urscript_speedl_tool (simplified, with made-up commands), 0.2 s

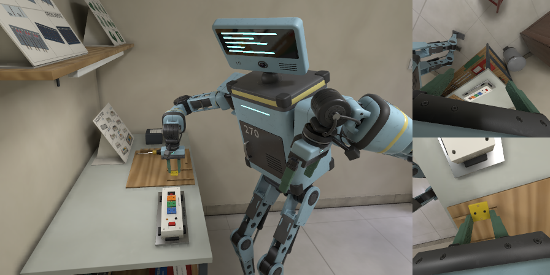R -147 636 1231, 4 100 5, -100 4 -5, 36. L 241 352 639, -17 97 19, -74 0 -67, 110. Base. Camera 715, 1 35 94, 100 -2 0

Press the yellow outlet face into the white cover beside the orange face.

right: speedl(in_tool([0.226, 0.006, -0.005, 0.04, -0.04, -0.12]), a=5)
right: rq_move(255)
left: speedl(in_tool([0.000, 0.000, 0.000, 0.00, 0.00, 0.00]), a=5)
left: rq_move(0)
set_base([0.000, 0.000, 0.00])
